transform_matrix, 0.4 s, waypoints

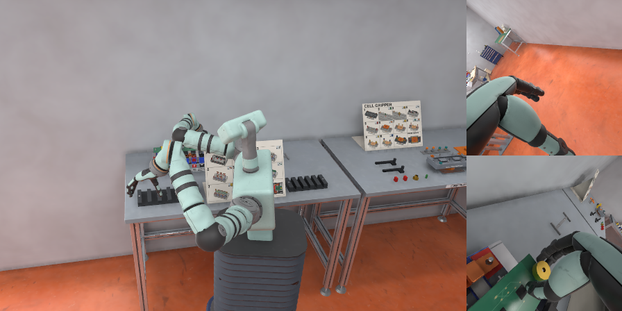R 286 -609 130, 1 0 -100, -93 -38 -1, 30, tips 13 18 104, 20 61 106, 5 61 105. L 399 299 456, 0 0 -100, -100 0 0, 81, tips 13 10 103, 18 -89 104, 3 -90 105. Base. Camera 89 1380 1287, 2 -85 -52, -100 -4 4
right matrix: 0.379 -0.925 0.012 0.286 -0.925 -0.379 0.004 -0.609 0.000 -0.012 -1.000 0.130; gripper: 0.030; thumb: 0.013 0.018 0.104; index: 0.020 0.061 0.106; middle: 0.005 0.061 0.105
left matrix: -0.001 -1.000 0.004 0.399 -1.000 0.001 0.005 0.299 -0.005 -0.004 -1.000 0.456; gripper: 0.081; thumb: 0.013 0.010 0.103; index: 0.018 -0.089 0.104; middle: 0.003 -0.090 0.105
base: 0.000 0.000 0.000

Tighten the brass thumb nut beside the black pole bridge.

right matrix: 0.621 -0.784 0.002 0.286 -0.784 -0.621 -0.001 -0.607 0.002 -0.001 -1.000 0.131; gripper: 0.028; index: 0.020 0.060 0.105; middle: 0.005 0.057 0.104
left matrix: -0.001 -1.000 0.004 0.399 -1.000 0.001 0.006 0.301 -0.006 -0.004 -1.000 0.456
